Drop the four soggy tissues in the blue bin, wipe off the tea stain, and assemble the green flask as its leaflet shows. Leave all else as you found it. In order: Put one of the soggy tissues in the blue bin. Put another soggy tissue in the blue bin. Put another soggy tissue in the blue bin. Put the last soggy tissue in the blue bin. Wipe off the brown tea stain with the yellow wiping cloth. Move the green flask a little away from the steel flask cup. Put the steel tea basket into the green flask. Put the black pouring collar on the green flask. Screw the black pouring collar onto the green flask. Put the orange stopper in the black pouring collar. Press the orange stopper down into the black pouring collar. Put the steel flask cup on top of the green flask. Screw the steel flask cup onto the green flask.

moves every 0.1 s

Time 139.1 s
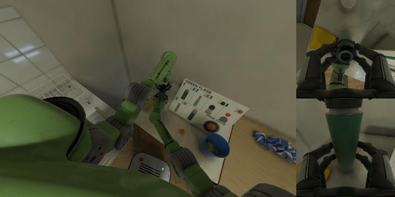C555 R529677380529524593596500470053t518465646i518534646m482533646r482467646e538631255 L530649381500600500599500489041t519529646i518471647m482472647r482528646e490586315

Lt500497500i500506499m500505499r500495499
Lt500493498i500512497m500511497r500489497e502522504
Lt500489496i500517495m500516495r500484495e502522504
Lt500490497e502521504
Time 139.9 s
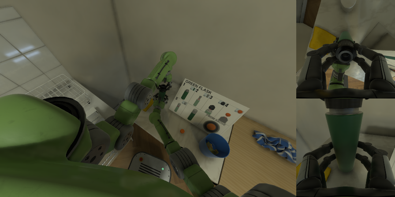C555 R529677379529524593596500471053t518465646i518534646m482533646r482467646e538631255 L530649381500600500599500488037t519526646i518474646m482475646r482525646e490587315

hold
hold
Re500499501 L500499499500518500500e502515503
L500499499500538500500
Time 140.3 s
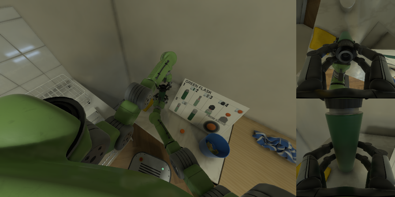C555 R529676379529524593596500471053t518465646i518534646m482533646r482467646e538631255 L530648381500600500598500480037t519526646i518474646m482475646r482525646e490588315

L500499499500550500500
L500499499500554500500
L500499499500556500500
L501499498500556500500
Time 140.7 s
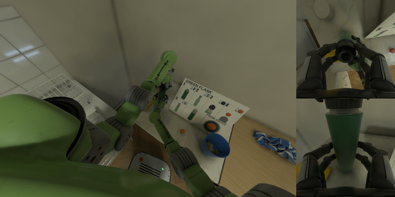C555 R529676379529524593596500470053t518465646i518534646m482533646r482467646e538630255 L530648381500600500558500418037t519526646i518474646m482475646r482525646e490592315

L501499498500556500500
L500499498500557500500
L500499499500556500500
L500499499500556500500
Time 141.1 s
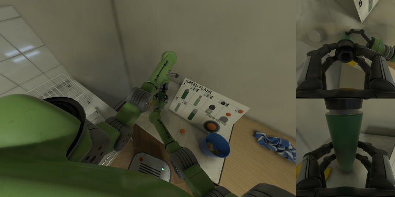C555 R530676379529524593595500470053t518465646i518534646m482533646r482467646e538630255 L530648381500600500481500402037t519526646i518474646m482475646r482525646e490596316

L501499499500556500500
L501499499500556500500
L500499498500553500500
L500499498500547500500
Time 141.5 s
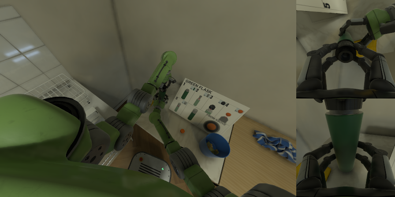C555 R530676379529524593595500470053t518465646i518534646m482533646r482466646e538630256 L530648381500600500417500444036t519526646i518474646m482475646r482525646e491599316

L500499498500530500500t499493498i500513496m500511497r500488497
L500499499t498493498i500515496m500511497r500486496
Rt500525493i500466489r500536487 Lt498493498
Rt500526492i500465488m500467488r500537486 Lr500485496
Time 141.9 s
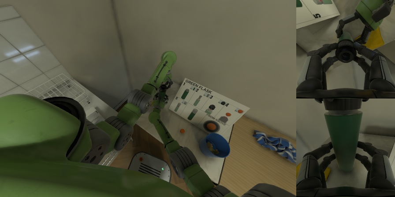C555 R530676379530524592595500469053t518465647i518534645m482532645r482466647e538630256 L530648381500600500406500466035t520525646i518474646m482477645r482526646e491600316

Rt500520495i500473493m500474493r500529491 Lt499495498i500511497m500508498r500488497
Rt500507499i500490499m500491499r500510499 Lt500498499i500504499m500503499r500496499
Rt500499500i500500501m500500501r500499500 Lt500501500i500499500m500499500r500501500
Rt500498500i500501500m500501500r500499500 Lt500501500i500499500r500501500
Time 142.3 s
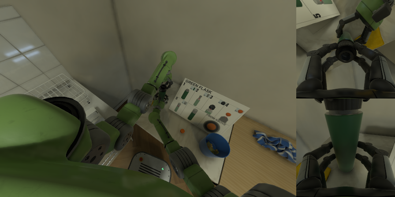C555 R530676379530524592595500469056t519464647i518535646m482534646r482465647e538630256 L530648381500600500406500466037t521526646i518473646m482476645r482527646e491600316

Rt500498500i500501500m500501500r500498500 L500499498500502500500t499502500i500498500m500498500r500501500
Rt500498500i500501500m500501500r500498500 Lt499502500i500498500m500498500r500502500
Rt500495500i500504500m500506500r500494500 Lt499506500i500495500m500493500r500506500
Rt500490500i500511500m500513500r500489500 Lt499509500i500492500m500489500r500508500
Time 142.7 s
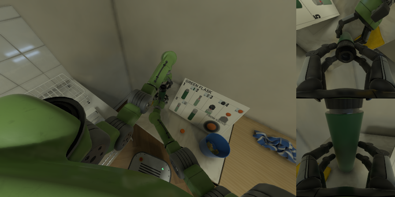C555 R529676379529524593595500470062t519460647i518538646m482537646r482462647e538630256 L530648381500600500405500468044t520530646i518470646m482472646r482530646e491600316

Rt500490499i500513500m500514500r500488499 Lt499507501m500488501
Ri500509500m500509500 Lm500493501
Rt500497500r500496500 Li500498501m500498501r500502501
Lm500501500
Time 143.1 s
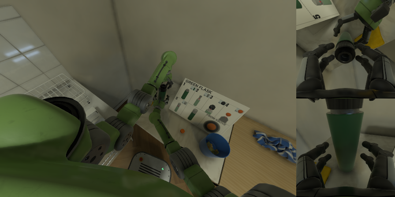C555 R529676379529524593596500471083t519450646i518550646m482549646r482450646e538630256 L530648381500600500405500468057t519537647i518464646m482462647r482536646e491600316

hold
Ri500500501
L500498499
L500491499
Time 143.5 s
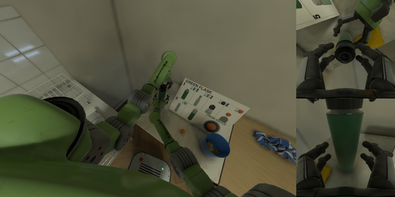C555 R529676379529524593596500471084t519450647i518550647m482550646r482450647e538630255 L530648381500600500405500468058t519537647i518463647m482462646r482537647e491600316

L500483499
L500476499
L499474498
L500477499
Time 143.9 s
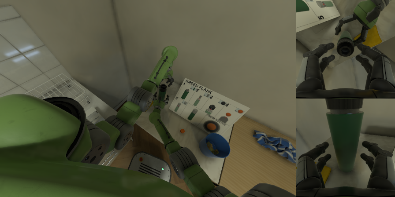C555 R529676379529524593596500471084t519450647i518550647m482550646r482450647e538630255 L530640381500600500405500468058t519537647i518463647m482462646r482537647e491595316

R500499498 L499482499500499500500i500501500r500499500
R498498492 L493487501502493499500t500499500m500502500
R495498485 L487490503505485497500
R494497480 L480491505507475495500m500501500
